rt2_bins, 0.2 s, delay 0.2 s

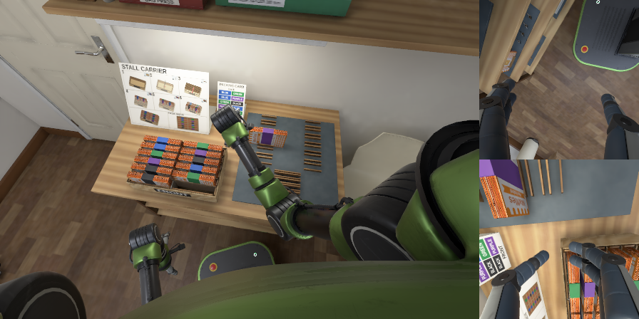R 573 -114 162, 2 0 -100, -91 41 -2, 30, tips 0 -24 146, 12 23 146, -12 23 146. L 224 236 -14, 17 2 -98, -98 -10 -17, 126, tips 0 75 145, 12 -74 147, -12 -74 147. Base. Head -15 62. Camera 94 -16 904, 45 -12 -88, -26 -97 0

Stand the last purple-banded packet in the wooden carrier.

0 134 92 128 128 129 128 195 128 128 128 128 128 128 128 128 128 128 128 128 128 128 128 0 128 128 128 128 128 128 128 128 128 128 128 128 128 128
